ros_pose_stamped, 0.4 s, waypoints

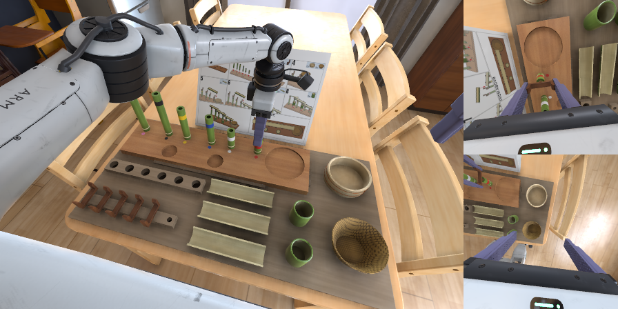R 409 -285 1074, 0 0 -100, 0 -100 0, 128. L 585 42 828, 0 0 -100, -100 1 0, 65. Base. Head 14 52. Camera 143 18 1279, 60 15 -79, 24 -97 0
right_pose: {position: {x: 0.4089, y: -0.2848, z: 1.0736}, orientation: {x: -1.000, y: 0.000, z: 0.000, w: 0.000}}
right_gripper: {position: 0.1280}
left_pose: {position: {x: 0.5846, y: 0.0420, z: 0.8283}, orientation: {x: -0.703, y: 0.711, z: 0.001, w: 0.000}}
left_gripper: {position: 0.0650}
base: {forward: 0.0000, left: 0.0000, turn_left: 0.000}
head: {pan: 0.246, tilt: 0.907}

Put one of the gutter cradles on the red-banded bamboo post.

right_pose: {position: {x: 0.4087, y: -0.2847, z: 1.0735}, orientation: {x: -1.000, y: 0.000, z: 0.000, w: 0.000}}
left_pose: {position: {x: 0.5851, y: 0.0409, z: 0.8168}, orientation: {x: -0.700, y: 0.714, z: 0.001, w: 0.000}}
left_gripper: {position: 0.0900}
base: {forward: -0.0002, left: 0.0000, turn_left: 0.000}
head: {pan: 0.247, tilt: 0.905}
